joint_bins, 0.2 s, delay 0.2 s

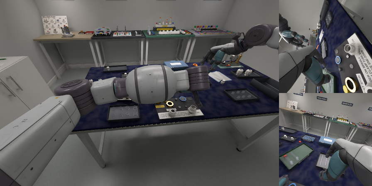R joints 145 66 -113 88 103 -45 24, 853 -420 196, 0 34 -94, 100 1 0, 38, tips 21 18 153, 21 98 155, 9 54 93. L joints 110 5 -82 98 26 -81 17, 755 -253 103, 56 33 -76, -50 86 0, 18, tips 21 -31 153, 23 -85 155, 9 -54 93. Torso joints 306. Base. Head -1 40. Camera 256 -2 505, 76 -2 -65, -2 -100 0

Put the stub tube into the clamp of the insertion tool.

128 128 128 128 128 128 128 81 128 128 128 128 128 128 128 128 128 128 128 128 128 128 128 128 21 128 127 128 128 130 128 128 128 128 128 128 128 128 128 128
